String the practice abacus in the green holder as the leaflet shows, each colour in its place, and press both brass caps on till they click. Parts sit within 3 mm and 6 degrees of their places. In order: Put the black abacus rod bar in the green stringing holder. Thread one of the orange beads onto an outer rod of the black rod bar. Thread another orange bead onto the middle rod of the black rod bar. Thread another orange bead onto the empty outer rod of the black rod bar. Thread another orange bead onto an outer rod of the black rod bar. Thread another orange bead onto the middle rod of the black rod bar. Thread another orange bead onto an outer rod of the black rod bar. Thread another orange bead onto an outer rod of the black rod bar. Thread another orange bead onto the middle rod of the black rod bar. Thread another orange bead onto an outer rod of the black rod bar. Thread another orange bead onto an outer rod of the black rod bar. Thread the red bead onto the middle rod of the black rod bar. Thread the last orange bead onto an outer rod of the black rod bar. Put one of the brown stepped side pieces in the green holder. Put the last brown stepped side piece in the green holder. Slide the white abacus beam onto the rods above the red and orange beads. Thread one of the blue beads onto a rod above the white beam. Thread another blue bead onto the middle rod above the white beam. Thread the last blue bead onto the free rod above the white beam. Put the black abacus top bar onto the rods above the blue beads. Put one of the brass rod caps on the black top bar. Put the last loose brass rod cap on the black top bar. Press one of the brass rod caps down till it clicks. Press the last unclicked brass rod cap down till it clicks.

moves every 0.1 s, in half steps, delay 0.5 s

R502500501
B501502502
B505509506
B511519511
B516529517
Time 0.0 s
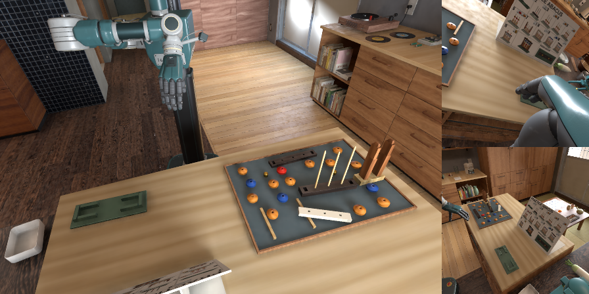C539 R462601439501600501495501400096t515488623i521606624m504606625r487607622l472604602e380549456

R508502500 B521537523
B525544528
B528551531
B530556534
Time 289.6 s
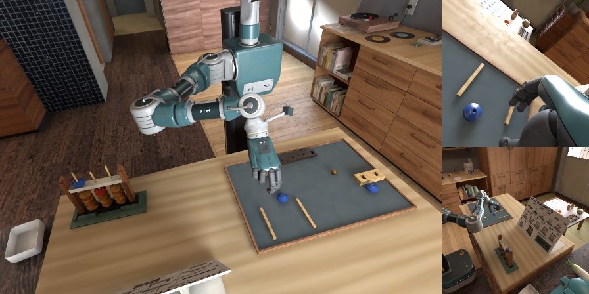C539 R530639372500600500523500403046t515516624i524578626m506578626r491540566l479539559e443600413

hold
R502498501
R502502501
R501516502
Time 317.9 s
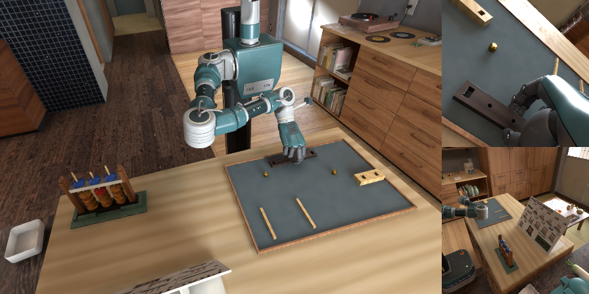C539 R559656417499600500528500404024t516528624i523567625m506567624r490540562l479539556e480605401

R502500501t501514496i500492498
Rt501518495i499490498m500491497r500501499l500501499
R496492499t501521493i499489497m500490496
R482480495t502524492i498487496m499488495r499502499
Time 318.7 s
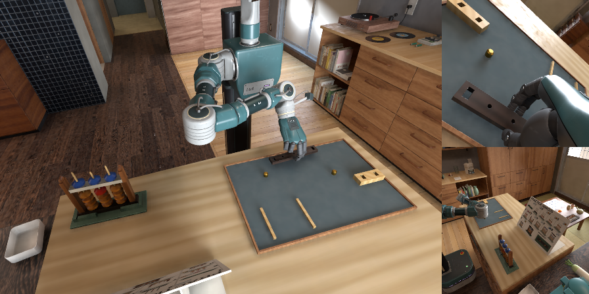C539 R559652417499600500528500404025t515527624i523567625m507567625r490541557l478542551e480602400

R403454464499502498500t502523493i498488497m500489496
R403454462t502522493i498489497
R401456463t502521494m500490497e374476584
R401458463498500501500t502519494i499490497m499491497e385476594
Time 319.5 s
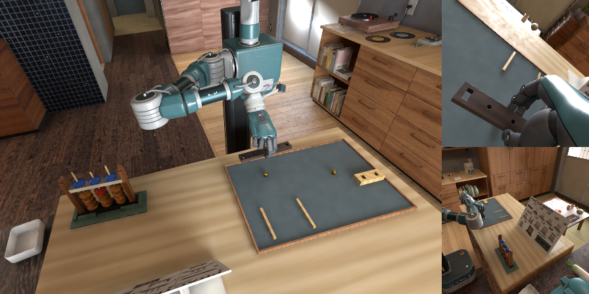C539 R528636405500600500527500404025t515527624i523566625m507567625r490543556l478542551e443595413

R399462465t501516496i499492498
R397464466498502501500m499493498
R397464466t501514496i499493498
R397466466m500494498
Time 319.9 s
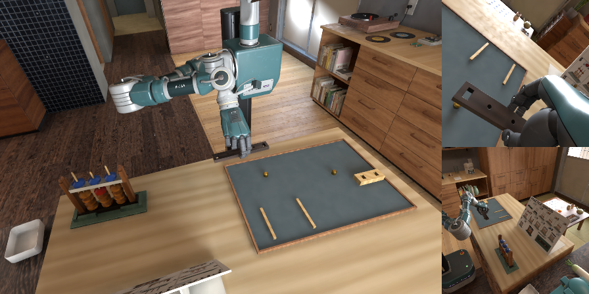C539 R507628397500600499527499404025t515527624i523567625m506567625r490543556l478542551e421592432

R395466467498502501500t501513497m500494498
R395466467i500493498
R396468468t501515496m500493497
R396470468
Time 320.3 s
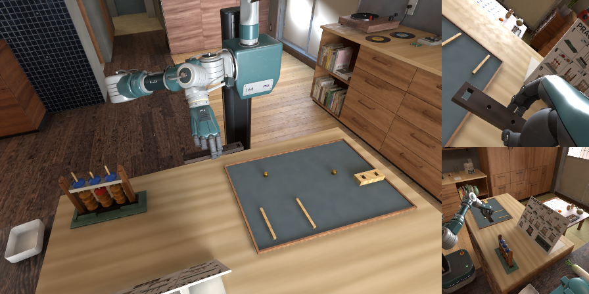C539 R486621390500600499526499403025t515527624i523566625m506567625r490543556l478542551e410593451

R394470469498502501500
R393472471i499493498
R393474473
R391476474t502517496i499492498
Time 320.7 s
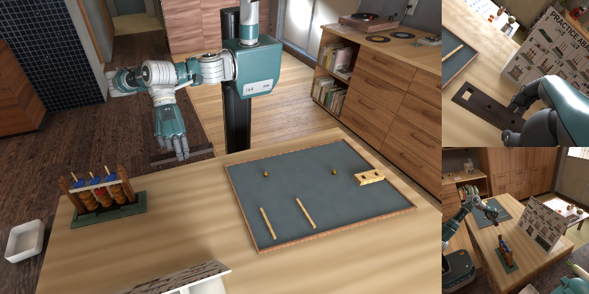C539 R464614382501600499525499403025t515526624i523566625m506567625r490543556l478542551e405594463

R392478476498502501500
R391482480
R393490488
R395502496t501515496i499493498m499493498
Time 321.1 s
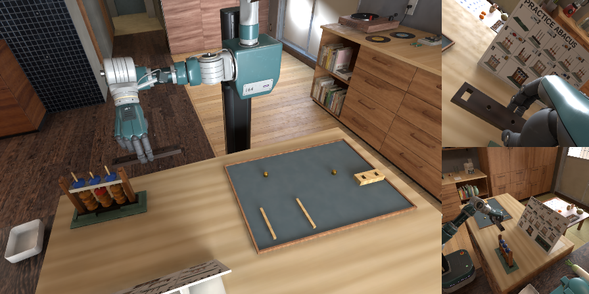C539 R442608375501600498525498403025t515526624i524566625m507567625r490543556l478542551e404594467

R415514507t501514496
R447520517498502501500m499494498
R476518519t501513497
R493508512
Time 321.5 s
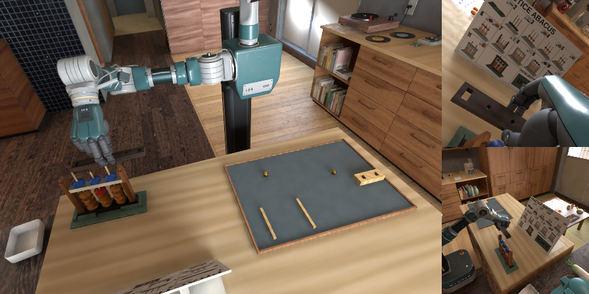C539 R419605370502600498524498403025t515527625i524566625m507567625r490543556l478542551e404594467

Rt502515496m500493498
hold
hold
Re503510489
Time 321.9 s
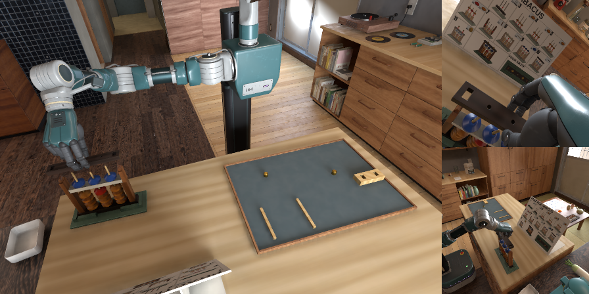C539 R403608371502600498524497403025t515526624i524566625m506567625r490543556l478542551e404594468

hold
hold
R504508501503500503500
R506516500504502505500
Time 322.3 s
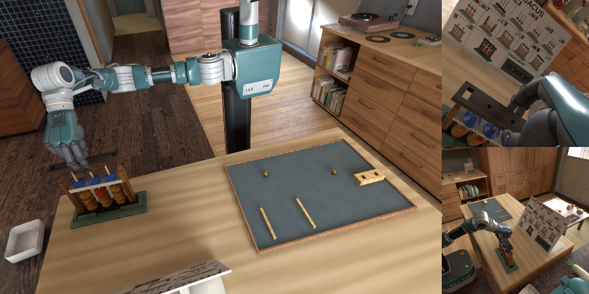C539 R403609372502600497524497403025t516526624i524566625m506567625r490543556l478542551e404594470

R506520500502502506500
R502516501
R501514502
R501514504
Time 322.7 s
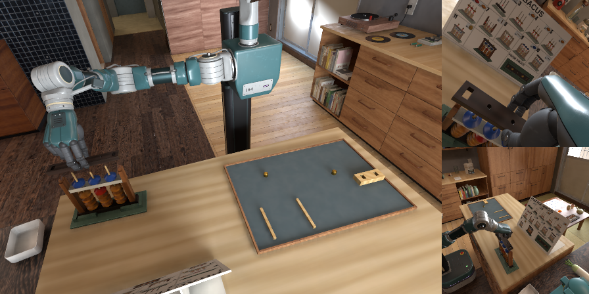C539 R403609372501600497524497403025t516526624i524566625m506567625r490543556l478542551e404595470

R501518504
R502518501
R502518501t501514496
R502518501
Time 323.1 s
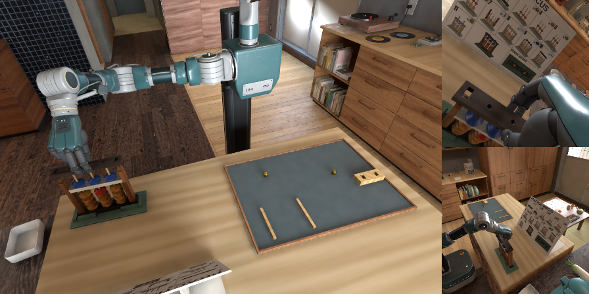C539 R403613372498600499523499403025t516526624i524566625m506567625r490543556l478542551e404595471

hold
hold
Rt501517496i499491498m499492497
Rt501518495
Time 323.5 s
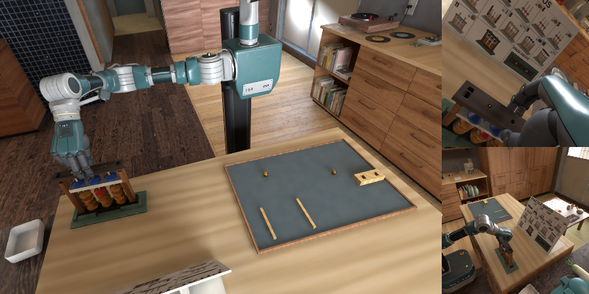C539 R403616372498600499523499403025t516526624i524567625m506567625r490543556l478542551e403595472

Rt501514496i499493498m500493497
Rt500504499i500498499m500498499
Rt500499500i500501500m500501500
R503500503t500499500
Rt500498500i500502500m500502500e502510493
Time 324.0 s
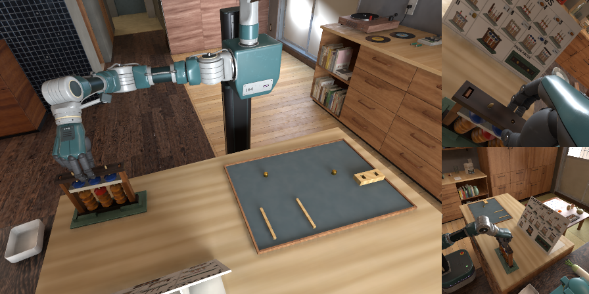C539 R403618372498600499523499403025t516527624i524567625m506567625r490543556l478542551e403595473

Rt500498500i500502500m500503500
Rt500494500i500506500m500506500r500499501l500499501
Rt500493500i500507500m500507500r500499502l500500503
Rr500498506l501498505
Rr500499504l500499503
R501496502r501497504l501498505
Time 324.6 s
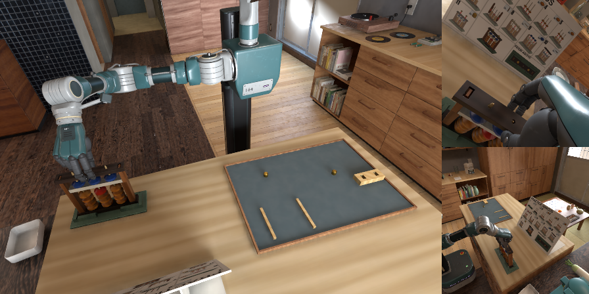C539 R403619372498600499523499403030t515524624i524569625m506569625r490543556l478542551e403595473

R501482502r500498503
R505462503r500499503l501499503
R524446506l500500502
R549442511r500501501
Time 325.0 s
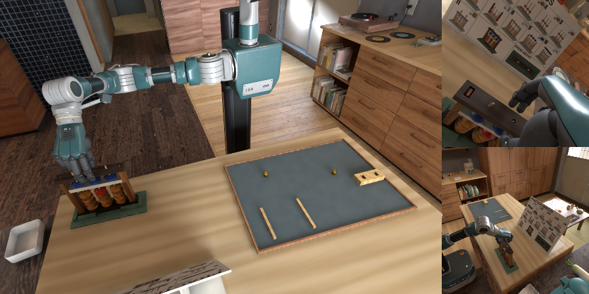C539 R403619372498600499523499403043t515518624i524576625m506576625r490541560l478541555e403595473

R579460518502500499500r500501501
R600484522r500501501
R610504524r500501502
R611512526
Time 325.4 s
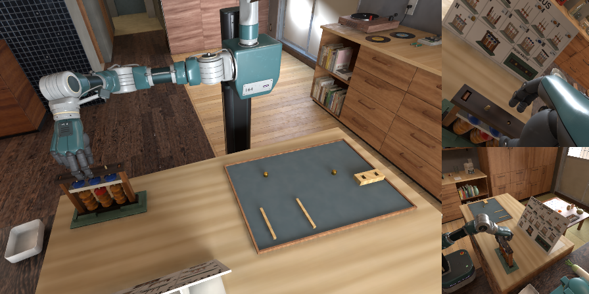C539 R405612372499600499523499403044t515517624i524576625m506576625r490539564l479539559e404595471

R611518526r500500501
R608522524
R610524524
R608526524501500498500
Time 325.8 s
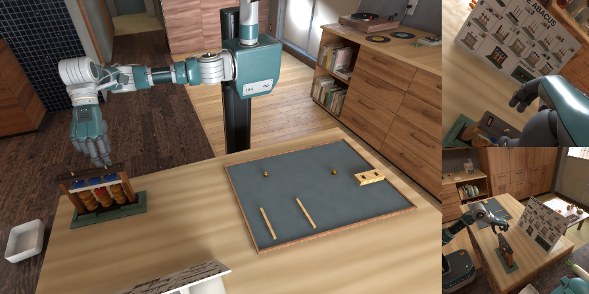C539 R420607375498600499523500403044t515517624i524576625m506576625r490540565l478539560e404595471

R608528524
R608530524
R608530524
R608532524502498499500
